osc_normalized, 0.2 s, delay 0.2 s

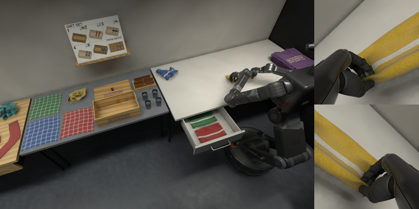R 484 -105 822, 8 0 -100, 100 0 8, 4, tips 16 35 124, 21 54 126, 5 54 126, -13 47 122, -28 49 110. L 495 91 822, 7 0 -100, -100 0 -7, 4, tips 18 -37 124, 27 -56 125, 4 -56 125, -12 -51 122, -27 -52 109. Base. Camera -500 1153 2004, 63 -16 -76, -31 -95 -6

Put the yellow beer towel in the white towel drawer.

[0.003, -0.001, 0.070, 0.000, -0.025, 0.001, 0.99, 0.000, 0.000, 0.000, 0.000, 0.000, 0.000, 0.000, 0.000, 0.000, 0.000, 0.000, 0.000, 0.000, 0.000, 0.000, -0.001, 0.000, 0.073, 0.004, -0.022, -0.002, 1.00, 0.000, 0.000, 0.000, -0.006, 0.006, 0.000, 0.000, 0.000, 0.000, 0.000, 0.000, 0.000, 0.000, 0.000, 0.000, 0.000, 0.000, 0.000]
